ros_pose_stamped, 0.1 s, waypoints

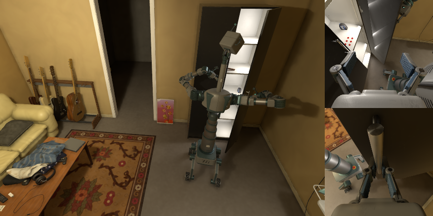R 298 -370 587, 42 69 -59, 86 -52 0, 11. L 303 -18 795, 24 -82 -52, -97 -25 -4, 96. Base. Camera -1646 201 1660, 80 19 -57, 23 -97 0
right_pose: {position: {x: 0.2978, y: -0.3704, z: 0.5872}, orientation: {x: -0.775, y: -0.438, z: -0.397, w: 0.221}}
right_gripper: {position: 0.0110}
left_pose: {position: {x: 0.3034, y: -0.0175, z: 0.7949}, orientation: {x: 0.685, y: -0.541, z: 0.397, w: 0.283}}
left_gripper: {position: 0.0960}
base: {forward: 0.0000, left: 0.0000, turn_left: 0.000}

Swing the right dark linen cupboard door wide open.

right_pose: {position: {x: 0.2836, y: -0.3973, z: 0.5855}, orientation: {x: -0.785, y: -0.423, z: -0.400, w: 0.210}}
right_gripper: {position: 0.0000}
left_pose: {position: {x: 0.3027, y: -0.0170, z: 0.7949}, orientation: {x: 0.685, y: -0.541, z: 0.398, w: 0.283}}
base: {forward: -0.0001, left: -0.0005, turn_left: 0.000}
